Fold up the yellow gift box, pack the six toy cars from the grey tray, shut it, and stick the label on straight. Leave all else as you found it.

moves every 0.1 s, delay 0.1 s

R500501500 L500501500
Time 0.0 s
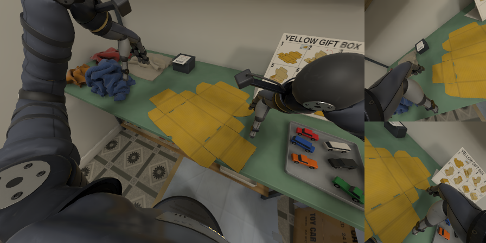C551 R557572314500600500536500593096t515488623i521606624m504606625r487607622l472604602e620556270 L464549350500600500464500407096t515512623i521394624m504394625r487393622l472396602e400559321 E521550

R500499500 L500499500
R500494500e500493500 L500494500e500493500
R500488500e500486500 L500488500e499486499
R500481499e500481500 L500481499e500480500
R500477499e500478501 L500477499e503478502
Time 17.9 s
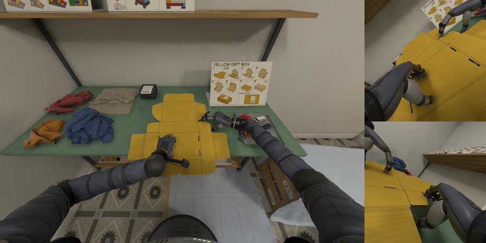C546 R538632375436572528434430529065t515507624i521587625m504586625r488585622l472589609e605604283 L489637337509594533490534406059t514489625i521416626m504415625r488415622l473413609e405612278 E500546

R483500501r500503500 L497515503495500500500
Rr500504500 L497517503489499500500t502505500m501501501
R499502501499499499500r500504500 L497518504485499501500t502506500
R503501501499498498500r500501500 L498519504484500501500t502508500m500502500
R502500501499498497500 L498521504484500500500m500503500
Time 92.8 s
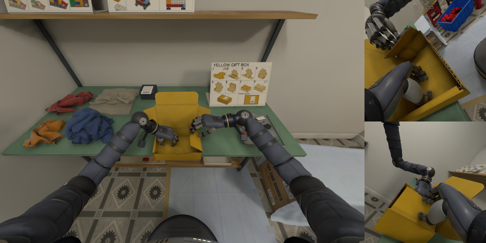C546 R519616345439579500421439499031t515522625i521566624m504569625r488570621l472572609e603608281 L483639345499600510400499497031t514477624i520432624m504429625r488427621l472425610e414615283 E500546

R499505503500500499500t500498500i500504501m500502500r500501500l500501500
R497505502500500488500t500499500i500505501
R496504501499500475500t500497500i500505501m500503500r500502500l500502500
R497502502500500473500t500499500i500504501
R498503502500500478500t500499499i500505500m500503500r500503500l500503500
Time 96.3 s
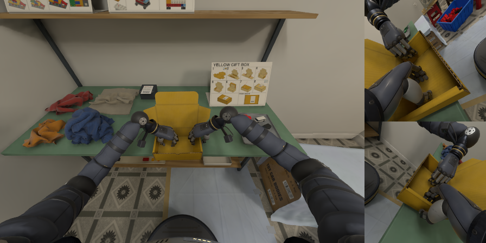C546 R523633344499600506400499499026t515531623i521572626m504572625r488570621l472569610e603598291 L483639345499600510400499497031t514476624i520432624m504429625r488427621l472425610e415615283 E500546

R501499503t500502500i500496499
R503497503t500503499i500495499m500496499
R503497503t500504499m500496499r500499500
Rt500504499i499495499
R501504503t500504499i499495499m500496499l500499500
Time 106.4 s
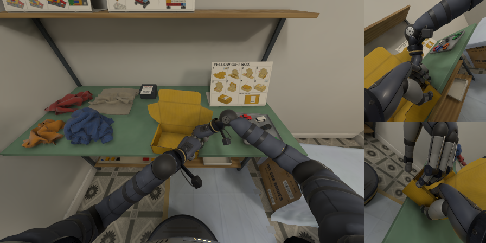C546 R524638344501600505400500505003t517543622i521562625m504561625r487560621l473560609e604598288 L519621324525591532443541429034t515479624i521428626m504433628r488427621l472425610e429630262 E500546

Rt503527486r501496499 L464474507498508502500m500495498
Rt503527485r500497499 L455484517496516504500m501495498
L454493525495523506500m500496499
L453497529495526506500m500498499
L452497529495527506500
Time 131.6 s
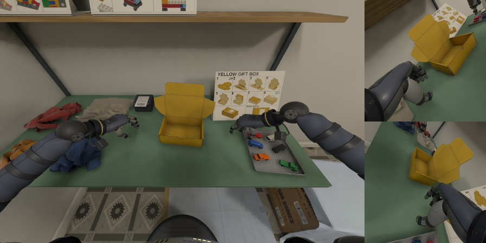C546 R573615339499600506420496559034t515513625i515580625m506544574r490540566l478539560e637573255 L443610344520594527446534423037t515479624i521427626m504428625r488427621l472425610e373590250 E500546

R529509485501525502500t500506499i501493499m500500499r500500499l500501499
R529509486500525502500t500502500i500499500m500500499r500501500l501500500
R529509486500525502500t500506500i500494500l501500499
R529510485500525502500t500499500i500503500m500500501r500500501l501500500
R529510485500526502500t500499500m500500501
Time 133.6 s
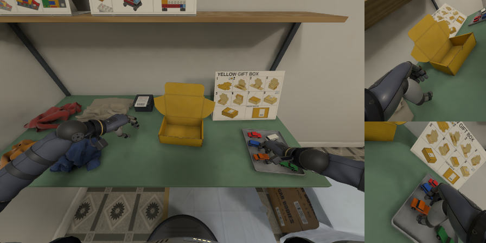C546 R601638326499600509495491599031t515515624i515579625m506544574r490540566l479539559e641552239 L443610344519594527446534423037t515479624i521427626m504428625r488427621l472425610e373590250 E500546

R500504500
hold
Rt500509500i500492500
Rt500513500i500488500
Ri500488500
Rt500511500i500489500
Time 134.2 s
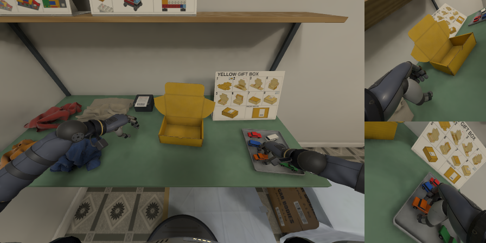C546 R601638326499600508495492600023t515521625i515572625m506544574r490540566l479539559e641552240 L443610344519594527446534423037t515479624i521427626m504428625r488427621l472425610e373590250 E500546

Rt500502499i500497499m500500499r500500499
Rt501506498i501494498m500500497r500500498l500500498
Rt501510497i502490497r500500497
Rm500500497r500500497l500500497
R500488501t501510498m500500497r500500497
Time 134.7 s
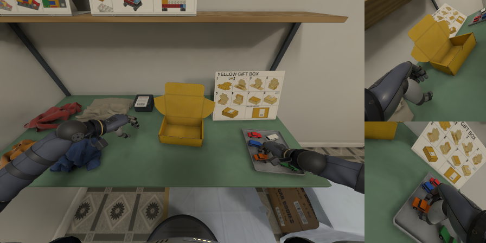C546 R601638326499600508495492600013t515527624i516566625m506544572r490540565l479539558e641552240 L443610344519594527446534423037t515479624i521427626m504428625r488427621l472425610e373590250 E500546

R499466501t501511498m500500497r500500497l501500498
R490455506500501500500m500500497r500500497l501501498
R475460513500503500500m500500497r500500497l501501498
R462473520500503500500i501490497m500500497l500500498
R455485525500504500500m500500497r499500497l500500498
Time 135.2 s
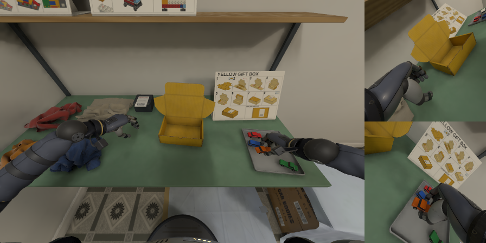C546 R596622329500600509497491600013t515527624i516566625m506544568r491540560l479540554e641549239 L443610344519594528446534423037t515479624i521427626m504428625r488427621l472425610e373590250 E500546

R452493527500504500500e487566546
R450494527500505500500m500500497r500501498l500501498
R450493526500505500500
R450494526500504500500
R450495526500504499500m500501499r499501499l500501499
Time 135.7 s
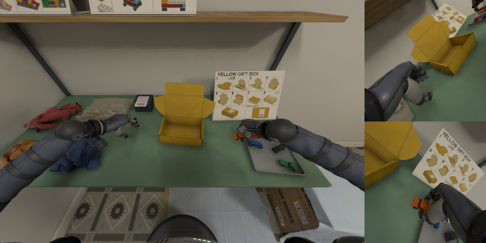C546 R568616344500600509506491599013t515527624i516565625m506544563r491541557l479541551e628585269 L443610344519594527446534423037t515479624i521427626m504428625r488427621l472425610e373590250 E500546

R450495525500504499500
R448496521500504500500
R446499516r500502499e454512541
R445502512e454508536
R445503509e453507531
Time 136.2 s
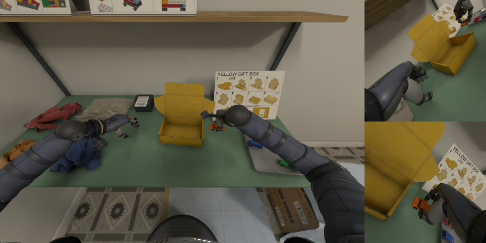C546 R543614355501600508511492599013t515527624i516565625m506545562r490542556l478542551e608594289 L443610344519594527446534423037t515479624i521427626m504428625r488427621l472425610e373590250 E500546

R445504508e452506527
R444504507e451503523
R444503507e450501520
R444503507e449499517
R445504507e449497515
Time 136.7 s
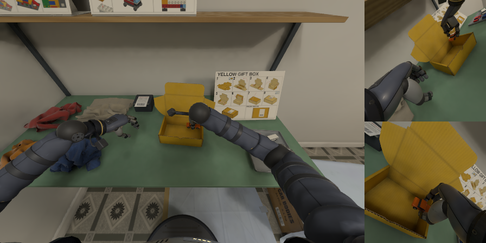C546 R513615359501600508511492599013t515527624i516565625m506545562r490543556l478542551e581596303 L443611344519594527446534423037t515479624i521427626m504428625r488427621l472425610e373590250 E500546

R445504507e449495512
R457503506
R479502502
R496501500
hold
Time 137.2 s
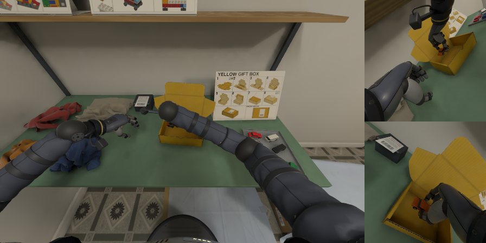C546 R490616362501600508511492599013t515527624i516565625m506545562r490543556l478542551e560594308 L443610344520594527446534423037t515479624i521427626m504428625r488427621l472425610e374590250 E500546

hold
hold
R500517504498500500500
R502533508497500500500
R502538508497500500500
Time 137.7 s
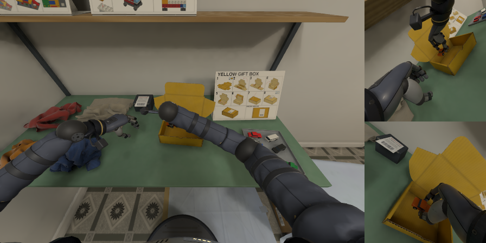C546 R490618363501600507511493599013t515527624i516565625m506545562r490543556l478542551e560595308 L443610344520594527446534423037t515479624i521427626m504428625r488427621l472425610e373590250 E500546

R502535506498500501500
R500528503
R500522501499501500500e501505496
R500517499e500502498
R501514499500500500500t501508498i500493498
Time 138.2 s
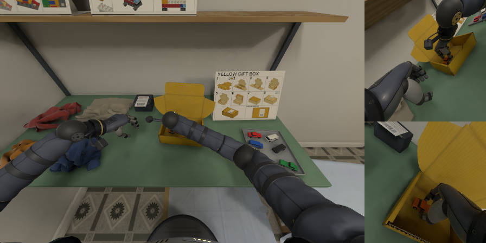C546 R490635365500600503512497599013t515527624i516565625m506545562r490543556l478542551e560600305 L443610344519594527446534423037t515479624i521427626m504428625r488427621l472425610e373590250 E500546

R501508500t500503499i500498499
Rt500499500i500501500
R500501500t500498500i501502500
Rt500497500i501503500
Rt500496500i500504500
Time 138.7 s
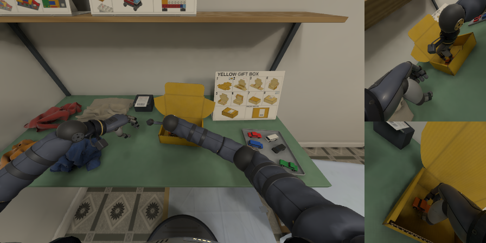C546 R490638365500600503512497599016t515525624i516568625m506545562r490543556l478542551e560601304 L443611344519594527446534423037t515479624i521427626m504428625r488427621l472425610e373590250 E500546

Rt500494500i500505500m500499505r500498504l500499504
Ri499504500m500499506r500499503l500499503
Rt500497500m500501507r500498507l501498506
Ri500502500m500500506r500499504l500499503
R500499500m500500505
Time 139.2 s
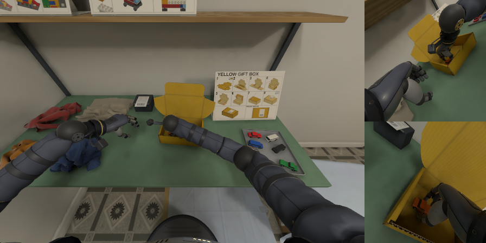C546 R490638365500600503512497599024t515519624i515573625m506544568r490541560l478540554e560601304 L443611344519594527446534423037t515479624i521427626m504428625r488427621l472425610e373590250 E500546

R500490500m500499504r500500502l500500502
R501478499r500500502
R504464495r500500502
R509455490r500500502l501500502
R522457489r500500502
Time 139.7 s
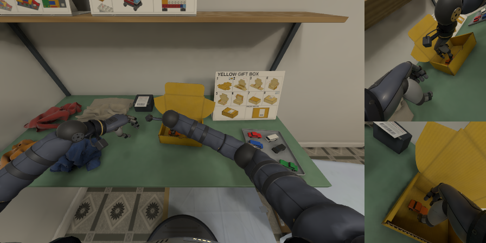C546 R491629364500600503512497599025t515519624i516574625m506544574r490541564l478539558e561599306 L443611344520594527446534423037t515479624i521427626m504428625r488427621l472425610e373590250 E500546

R536467489t500495500i499505500e532490503
R549482490t500487500i499514500
R555493492t500479500i500521500
R556500493t500481500i500518500
R556500493
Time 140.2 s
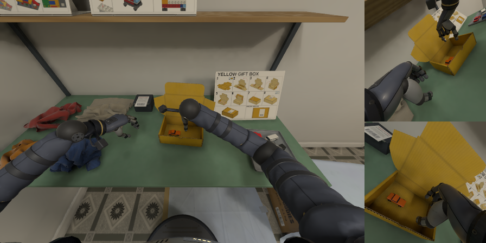C546 R511614359500600504512496599043t515507625i515588625m506544574r490541566l479539560e578596305 L443610344520594527446534423037t515479624i521427626m504428625r488427621l472425610e373590250 E500546

R556500493i500504500e549496478
R556500493e549493475
R556501494501496499500e550491470
R555503494502490498500
R552503495503484496500
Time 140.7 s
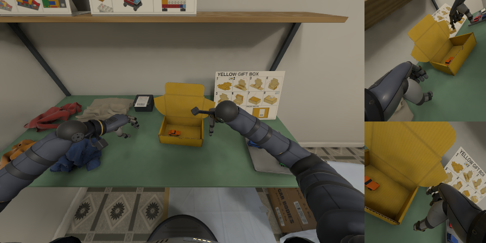C546 R541613356501600504509496599061t515495624i515598625m506544574r490541566l479539560e605594292 L443611344520594527446534423037t515479624i521427626m504428625r488427621l472425610e373590250 E500546

R549504497504479495500
R543506498505476495500
R538506499506475495500
R536506499506476495500
R536506499506476495500
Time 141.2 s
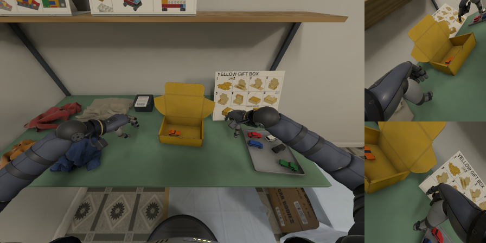C546 R565615355506599514471489595061t515495624i515598625m506544574r490541566l479539560e628583270 L443610344520594527446534423037t515479624i521427626m504428625r488427621l472425610e373590250 E500546

R536506499506475495500
R536506499506475495500
R536505500506476495500
R536506500505476495500
R536507499505476495500
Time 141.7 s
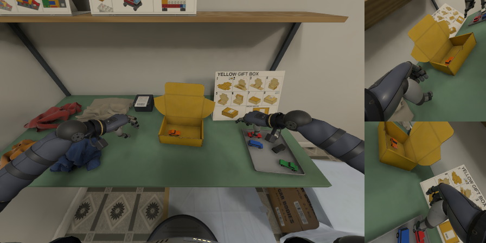C546 R585618355506596527431484571061t515495624i515598625m506544574r490541566l479539560e637571256 L443610344520594527446534423037t515479624i521427626m504428625r488427621l472425610e373590250 E500546

R536506499506476494500
R536505500506475494500
R536506500506474495500
R536506500506474495500
R536507499506475494500
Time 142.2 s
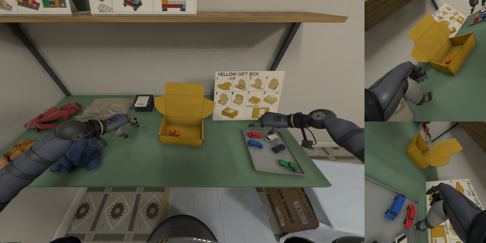C546 R604620355501592539406487532061t515495624i515598625m506544574r490541566l479539560e637570254 L443610344520594527446534423037t515479624i521427626m504428625r488427621l472425610e373590250 E500546

R536506499506475494500
R537506500506475494500
R537506501506475494500e488506530
R535506501505476494500
R522504500503484495500
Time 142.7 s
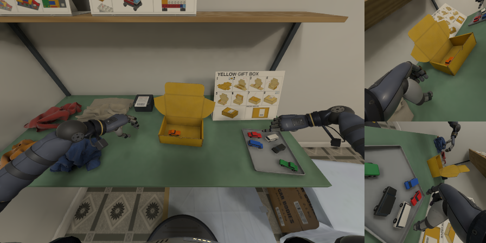C546 R626623355488587548402496481061t515495624i515598625m506544574r490541566l479539560e631576268 L443610344519594527446534423037t515479624i521427626m504428625r488427621l472425610e373590250 E500546

hold
R501501500
hold
hold
hold
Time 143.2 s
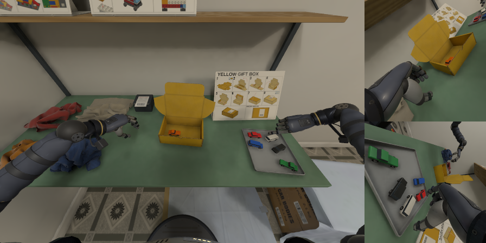C546 R629623355486586548404500472061t515495624i515598625m506544574r490541566l479539560e630576271 L443610344519594527446534423037t515479624i521427626m504428625r488427621l472425610e373590250 E500546

hold
R499515498500499500500
R498528498500498500500
R499531499
R500525500
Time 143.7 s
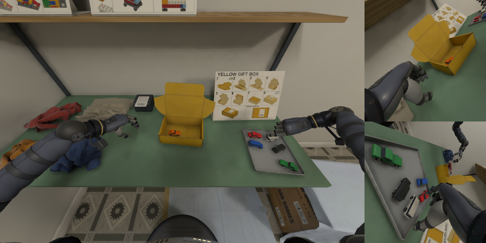C546 R629629355485587548404500470061t515495624i515598625m506544574r490541566l479539560e629578272 L443610344520594527446534423037t515479624i521427626m504428625r488427621l472425610e373590250 E500546

R500520499
R500515499
R500509499
R500504500
hold
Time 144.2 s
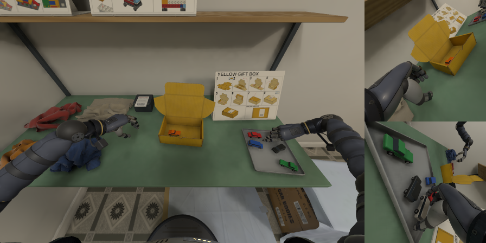C546 R629638354485587548405500470061t515495624i515598625m506544574r490541566l479539560e627582273 L443610344519594527446534423037t515479624i521427626m504428625r488427621l472425610e373590250 E500546

R500501500t500504500i500495500
Rt500512500i500487500
Rt500512500i500488500
Rt500511500i500488500
Rt500501500i500498500
